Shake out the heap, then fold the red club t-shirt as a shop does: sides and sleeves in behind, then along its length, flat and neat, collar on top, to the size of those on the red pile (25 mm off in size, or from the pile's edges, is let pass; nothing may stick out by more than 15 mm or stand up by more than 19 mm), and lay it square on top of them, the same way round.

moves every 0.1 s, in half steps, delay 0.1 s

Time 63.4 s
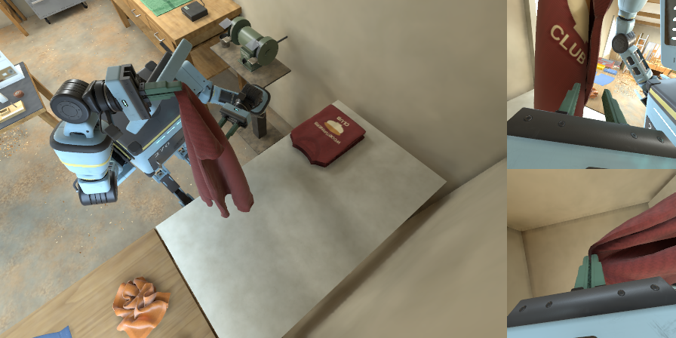C561 R456600351598507519493600498003e373666324 L453691382449507414414500551041e485751472

hold
L496500498
hold
hold
hold
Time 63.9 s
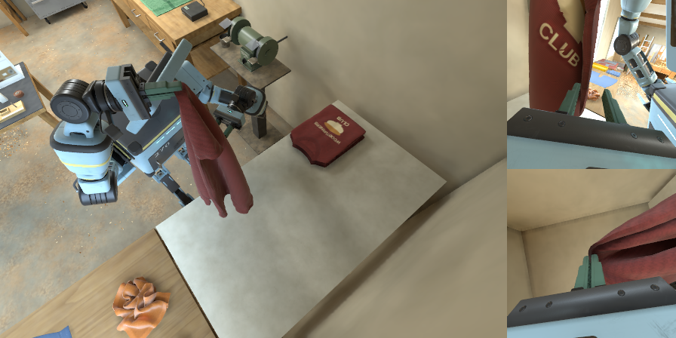C561 R456600351598507519493600498003e373666324 L450691380451507413413500549041e485750471

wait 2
L500502497
L501506492500498500500
L499510486
L497512482
L498510481
L497510480
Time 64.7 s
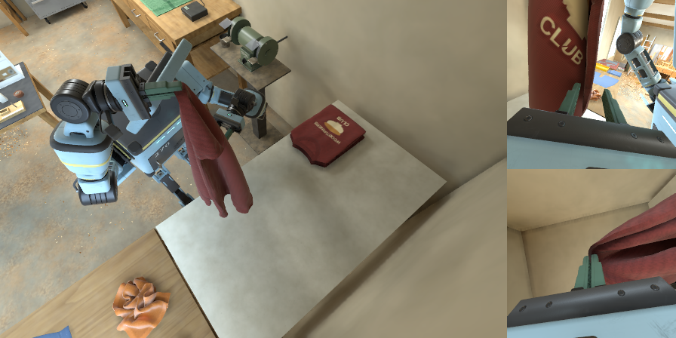C561 R456600351598507519493600498003e373666324 L450694376452507413412500548041e485751470

L493506480
L492504479500500500497
L490502480
L490502480
L490502480
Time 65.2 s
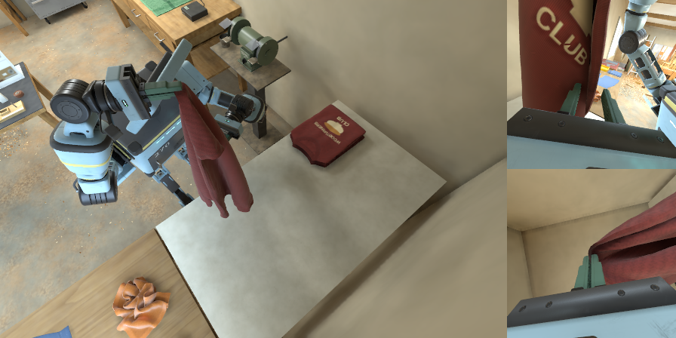C561 R456600351598507519493600498003e373666324 L447695370452507413412500548038e484751465

L488502481
L491500484
L492500489
L496500495
hold
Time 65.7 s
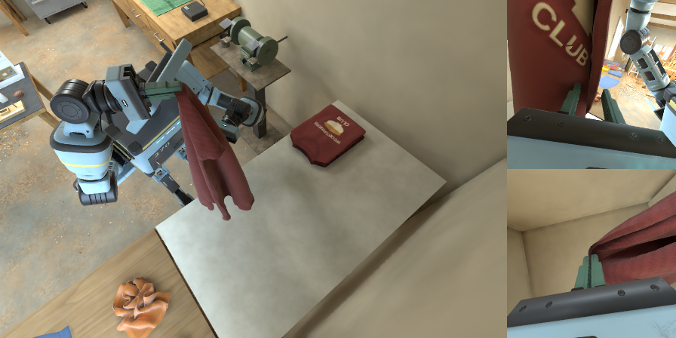C561 R456600351598507519493600498003e373666324 L445695367452507413412500548038e483751462

hold
hold
hold
hold
hold
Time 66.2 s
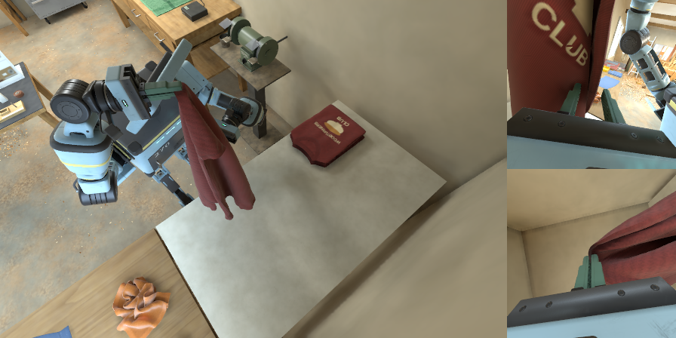C561 R456600351598507519493600498003e373666324 L445695367452507413412500548038e484751462

hold
hold
hold
hold
hold
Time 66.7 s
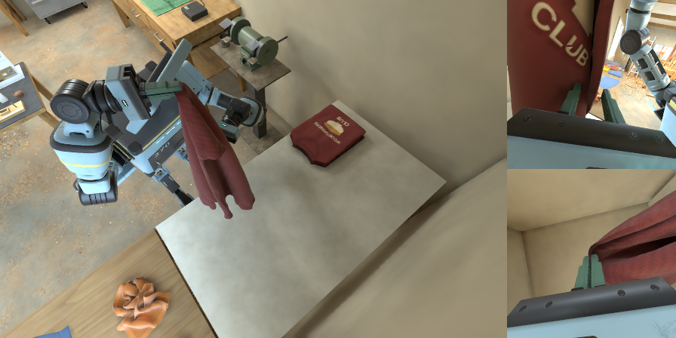C561 R456600351598507519493600498003e373666324 L445695368452507413412500548038e484751462

hold
hold
hold
hold
hold
